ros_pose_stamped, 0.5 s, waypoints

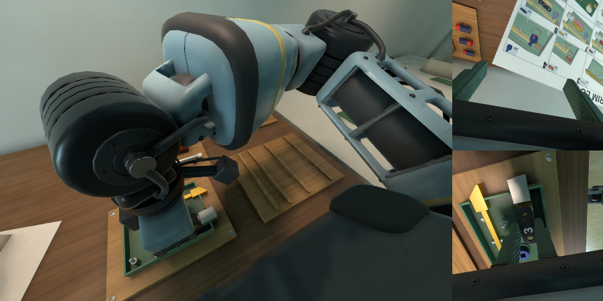R 340 -3 56, -1 0 -100, -100 0 1, 21. L 397 300 317, 41 0 -91, 0 100 0, 110. Base. Head -27 48. Camera 229 -36 338, 60 -31 -74, -45 -89 0
right_pose: {position: {x: 0.3401, y: -0.0028, z: 0.0563}, orientation: {x: 0.707, y: -0.708, z: -0.002, w: 0.003}}
right_gripper: {position: 0.0211}
left_pose: {position: {x: 0.3969, y: 0.3002, z: 0.3168}, orientation: {x: 0.000, y: 0.977, z: -0.001, w: 0.212}}
left_gripper: {position: 0.1100}
base: {forward: 0.0000, left: 0.0000, turn_left: 0.000}
head: {pan: -0.472, tilt: 0.830}

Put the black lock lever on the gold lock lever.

right_pose: {position: {x: 0.3399, y: -0.0027, z: 0.0511}, orientation: {x: 0.703, y: -0.711, z: -0.002, w: 0.002}}
right_gripper: {position: 0.0000}
left_pose: {position: {x: 0.3968, y: 0.2998, z: 0.3170}, orientation: {x: 0.000, y: 0.977, z: -0.001, w: 0.212}}
base: {forward: 0.0000, left: -0.0001, turn_left: 0.000}
head: {pan: -0.470, tilt: 0.829}
